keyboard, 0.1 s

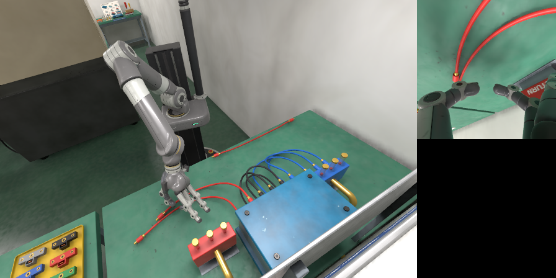R -222 734 362, -6 90 -43, 90 -14 -42, 26, tips 0 -26 158, 30 125 157, 0 24 160, -30 123 159. Base. Camera 811, -9 70 71, 99 12 0

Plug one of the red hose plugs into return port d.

> a20 f6 w1 i1 e4 j2
